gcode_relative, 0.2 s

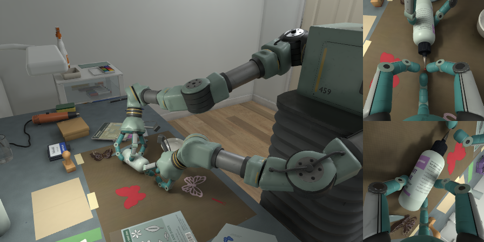R 583 -416 787, 32 45 -84, 84 27 46, 54, tips 0 -42 147, 24 18 144, -27 18 146. L 541 -292 775, 28 -65 -71, -78 -58 23, 15, tips 0 16 133, 14 -8 133, -14 -8 133. Camera 791 353 1325, -43 -78 -45, -88 48 -1

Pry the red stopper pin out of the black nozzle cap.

T1 G91 G1 X0.0 Y0.0 Z0.0 A0.0 B0.0 C0.0 S38.8
T1 M100 (index) 1.1 -0.5 0.0
T1 M100 (middle) -1.2 -0.6 0.4
T2 G91 G1 X0.6 Y-2.3 Z-1.2 A0.0 B0.0 C0.0 S15.2
